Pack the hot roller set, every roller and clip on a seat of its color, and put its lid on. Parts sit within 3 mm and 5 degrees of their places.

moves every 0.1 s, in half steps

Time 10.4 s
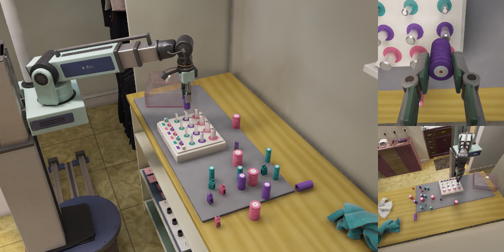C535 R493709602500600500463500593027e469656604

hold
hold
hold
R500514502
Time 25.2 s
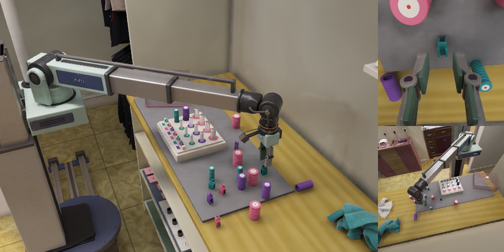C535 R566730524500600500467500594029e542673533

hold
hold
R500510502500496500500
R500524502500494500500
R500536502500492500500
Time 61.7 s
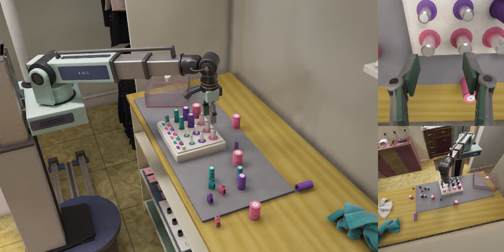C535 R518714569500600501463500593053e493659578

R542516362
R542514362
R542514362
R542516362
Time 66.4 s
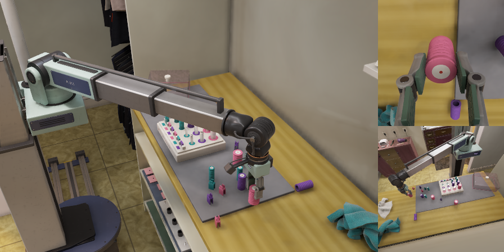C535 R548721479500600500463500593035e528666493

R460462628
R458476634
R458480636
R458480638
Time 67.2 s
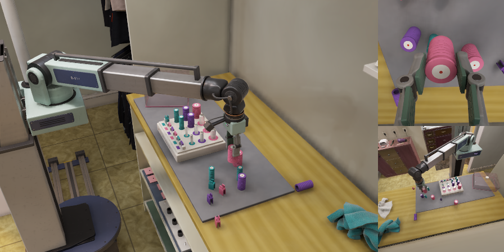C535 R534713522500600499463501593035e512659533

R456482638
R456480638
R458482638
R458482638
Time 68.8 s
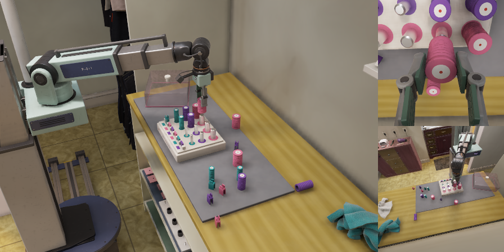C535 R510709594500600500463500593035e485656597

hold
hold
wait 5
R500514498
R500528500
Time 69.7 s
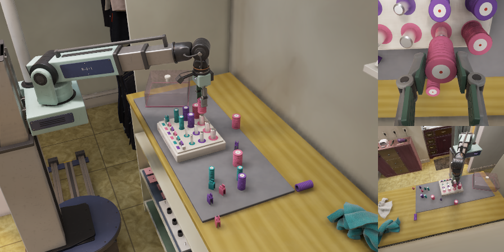C535 R510709594500600500463500593035e485656597

R498540500
R498546500
R500548500
R500550500
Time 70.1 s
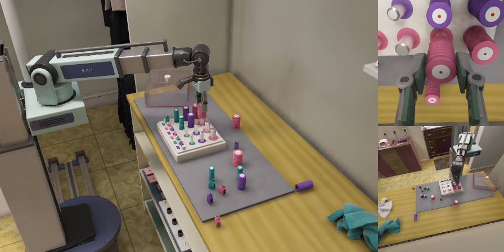C535 R510716594500600500463500593035e485662597

R500548500
R500544500
R500530500
R500516500
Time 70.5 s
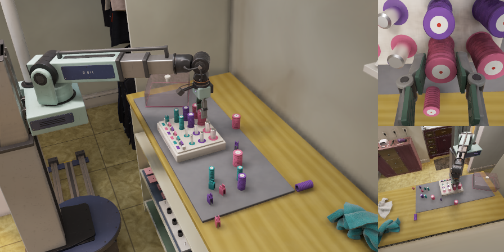C535 R510723594500600500463500593035e485668597

hold
hold
R500502500500500500510
R500502500500500502509
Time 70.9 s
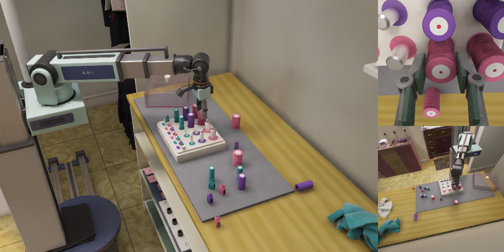C535 R510724594500600500463500593035e485668597

hold
hold
R500496500500500500500
R500480500
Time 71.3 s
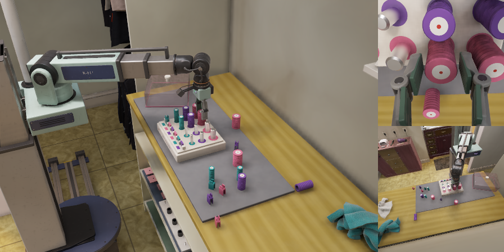C535 R510724594499600500463500593044e485669597

R502460498
R507430488
R515414473
R533436439
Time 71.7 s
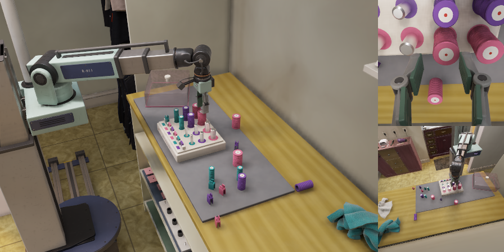C535 R511715593500600500463500593044e486661596

R552474408
R565510383
R572524373500500500508
R572528369
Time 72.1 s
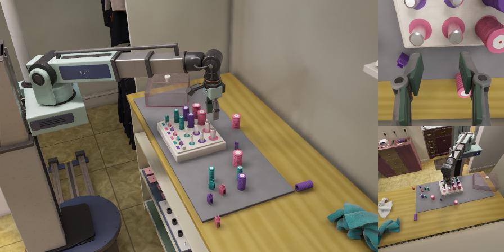C535 R521713574500600500463500593045e496659582

R574530369
R574530369
R572530369
R570528371
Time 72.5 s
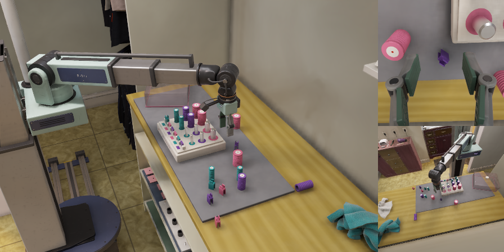C535 R534718554500600500463499593052e509663564

R566530379
R550534408
R533540439
R517532471
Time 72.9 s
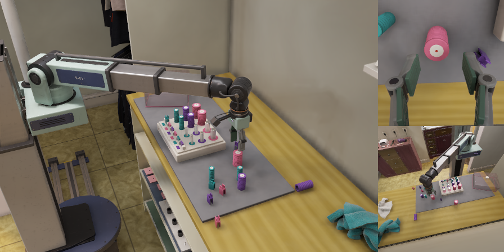C535 R542724540500600500463499593052e518667549

hold
hold
hold
hold
R500514500
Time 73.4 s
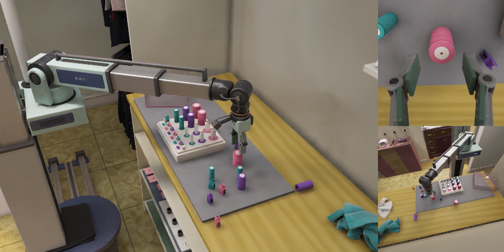C535 R542725539500600500463500593052e519669548

R500526500
R500538500
R500544500
R500542500
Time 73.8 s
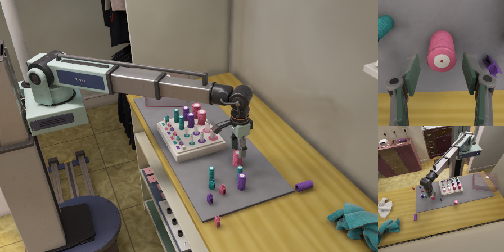C535 R542731539500600500463500593052e519674548

R500538500
R500526500
hold
hold
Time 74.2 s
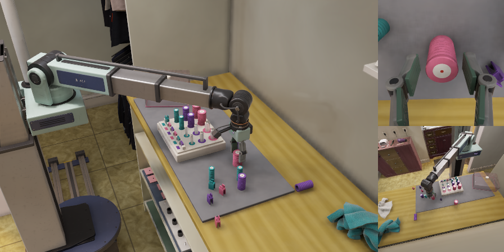C535 R542735539500600500463500593052e519678548

R500502500500500500476
hold
hold
hold
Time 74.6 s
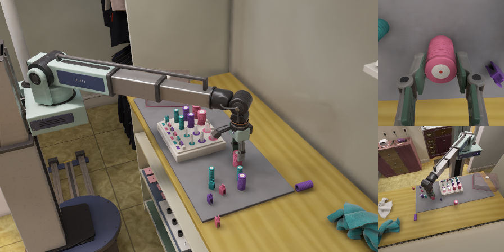C535 R542735539500600500463500593035e519678548

R500500500
hold
R500498500500500500492
R500484500
R500464500
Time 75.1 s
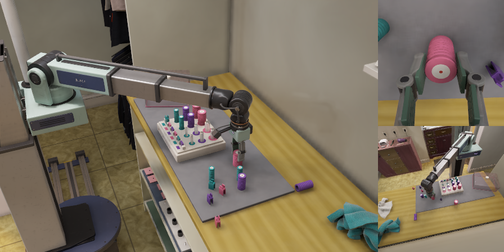C535 R542735539500600500463500593035e519678548

R500432500
R498408504
R489392518
R476392537
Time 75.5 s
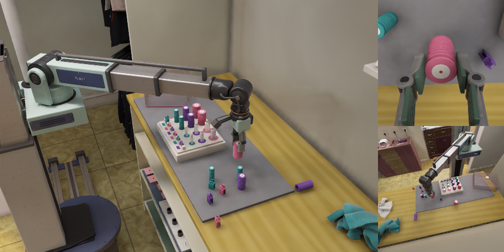C535 R542722539500600500463500593035e519667549

R459416566
R444444589
R433468607
R431478615
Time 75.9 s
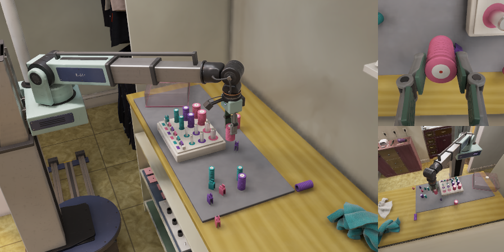C535 R536712549500600500463500593035e511657560

R429482617
R429484617
R431484611
R435486603
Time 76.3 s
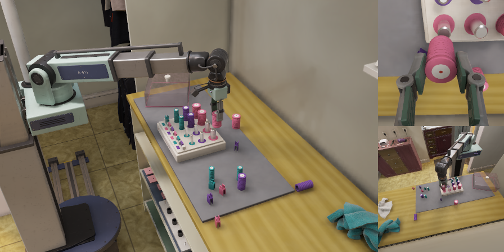C535 R522708570500600500463500593035e498655576

R450498582
R465510556
R481514529
hold
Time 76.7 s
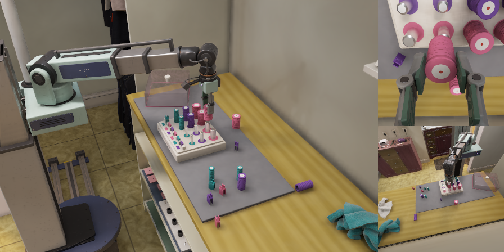C535 R515709581500600500463500593035e491655585

R498502504
R500500502
hold
hold
R500514500
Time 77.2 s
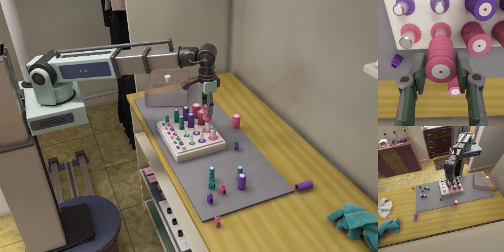C535 R515709581500600500463500593035e491656586

R500526500
R500540500
R500546500
R500550500
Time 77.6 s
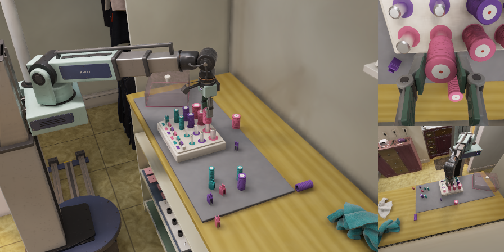C535 R515714581500600500463500593035e491660586

R500550500
R500548500
R500544500
R500530500
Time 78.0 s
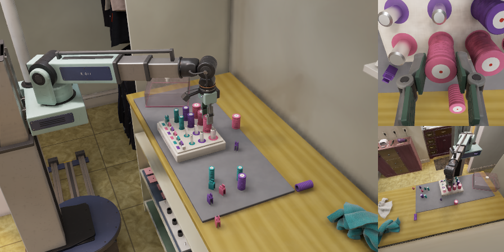C535 R515722581500600500463500593035e491667586

hold
hold
hold
R500502500500500500510
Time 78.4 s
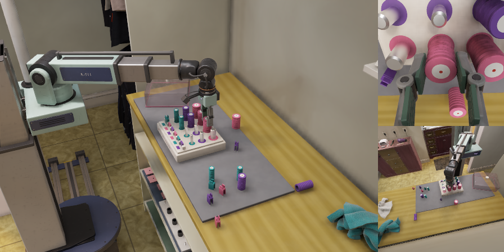C535 R515724581500600500463500593035e491668586

R500502500500500500509
hold
hold
R500496500
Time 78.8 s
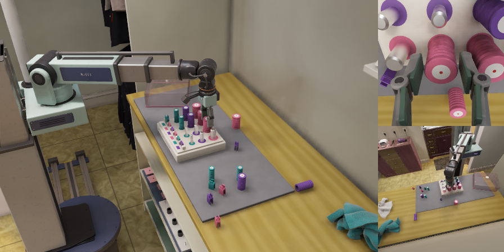C535 R515724581500600500463500593044e491669586

R500480500
R500460498
R501430488
R501414472500498500500
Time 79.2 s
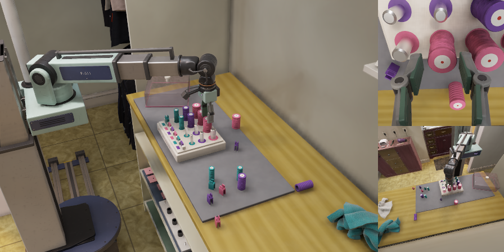C535 R515717580500600500463500593044e491664586

R499436434500492500500
R499474396500488500500
R500510366500484500500
R501524354500482500493
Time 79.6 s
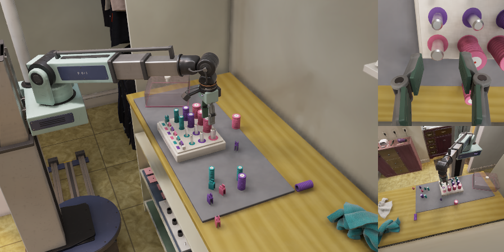C535 R515712564500600500457500590044e492658574

R501528352500482500500
R499530352500482500500
R499530352500482500500
R499530352498482500500
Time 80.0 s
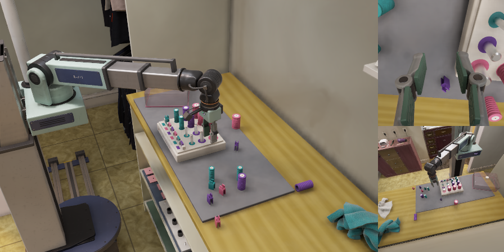C535 R516717541500600501448499585037e493662553

R499528354498484500500
R498530364498484500500
R499534396
R499538432500492500500
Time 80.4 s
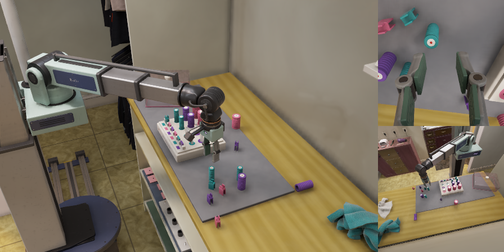C535 R516722520500600500441500581037e495666534

R499532468
hold
R500506496
R500500500498500500500
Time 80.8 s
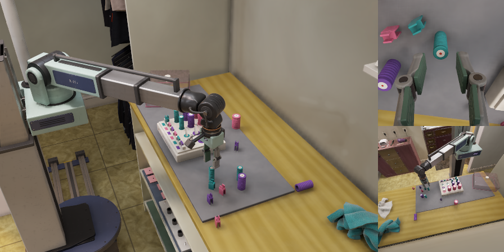C535 R516725518500600501440500580037e495670530

hold
R500500500
R500506500
R500520500
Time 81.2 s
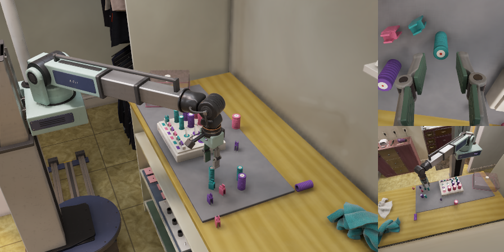C535 R516726518500600500440500580037e495670530

R500532500
R500540500
R500544500
R500542500
